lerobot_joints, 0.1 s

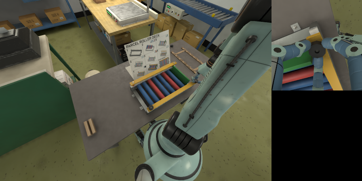R joints 69 19 115 12 44 155, 142 -407 110, 0 0 -100, -61 79 0, 25, tips 0 -20 146, 20 7 146, -16 14 147. Torso joints 264. Base. Head -31 60. Camera 31 175 645, 43 -26 -87, -51 -86 0
{"j1.pos": 69.3, "j2.pos": 19.3, "j3.pos": 114.7, "j4.pos": 11.6, "j5.pos": 43.5, "j6.pos": 154.6, "grip.pos": 18, "thumb_x.pos": 0.0, "thumb_y.pos": -19.8, "thumb_z.pos": 146.2, "index_x.pos": 19.8, "index_y.pos": 6.9, "index_z.pos": 146.4, "middle_x.pos": -16.4, "middle_y.pos": 13.6, "middle_z.pos": 146.8, "t1.pos": 263.6, "forward.pos": 0.0, "left.pos": 0.0, "turn_left.pos": 0.0, "pan.pos": -30.9, "tilt.pos": 60.1}

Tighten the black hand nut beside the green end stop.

{"j1.pos": 69.3, "j2.pos": 19.2, "j3.pos": 114.7, "j4.pos": 11.5, "j5.pos": 43.7, "j6.pos": 155.0, "grip.pos": 22, "thumb_x.pos": 0.0, "thumb_y.pos": -24.8, "thumb_z.pos": 145.6, "index_x.pos": 23.2, "index_y.pos": 10.0, "index_z.pos": 145.8, "middle_x.pos": -20.9, "middle_y.pos": 15.5, "middle_z.pos": 146.2, "t1.pos": 263.6, "forward.pos": -0.1, "left.pos": 0.0, "turn_left.pos": 0.0, "pan.pos": -30.8, "tilt.pos": 60.1}
